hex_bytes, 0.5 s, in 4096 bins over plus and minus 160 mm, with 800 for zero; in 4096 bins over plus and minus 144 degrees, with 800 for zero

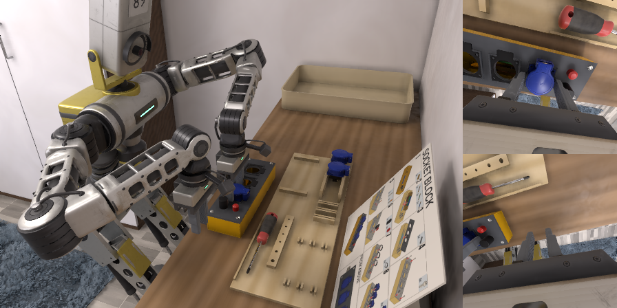R -93 576 663, 0 100 0, -40 0 -92, 24. L -14 631 863, 0 100 0, -40 0 -92, 58. Base. Camera 707, -2 51 86, 100 4 0

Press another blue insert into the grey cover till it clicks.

800800800800800800C89A355C364A8008008006EB800800800
